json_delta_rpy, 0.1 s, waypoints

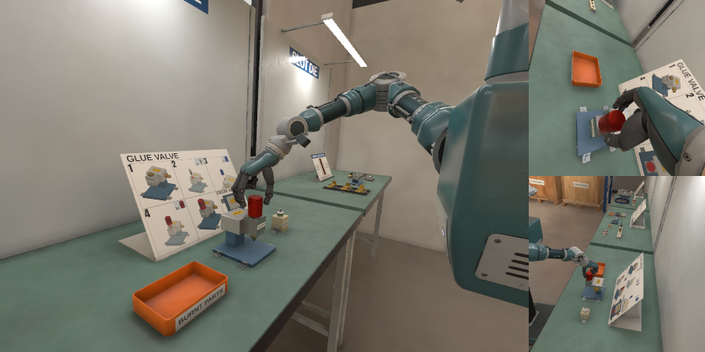R 498 -104 157, 0 0 -100, 61 79 0, 51, tips 15 14 125, 23 80 125, 7 80 126, -10 40 66, -21 39 59. Base. Camera 157 412 339, 51 -84 -18, -85 -53 5

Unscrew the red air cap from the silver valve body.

{"arm": {"position": {"x": -0.4, "y": 0.1, "z": 0.7}, "rotation": {"roll": 0.0, "pitch": 0.0, "yaw": -19.1}, "thumb": {"thumb_x": 0.1, "thumb_y": 0.1, "thumb_z": 0.0}, "index": {"index_x": 0.0, "index_y": 0.2, "index_z": 0.0}, "middle": {"middle_x": 0.0, "middle_y": 0.1, "middle_z": 0.0}, "ring": {"ring_x": 0.0, "ring_y": 0.1, "ring_z": -0.1}, "little": {"little_x": -0.1, "little_y": 0.3, "little_z": -0.8}}, "base": {"forward": -0.2, "left": -0.4, "turn_left": 0.0}}
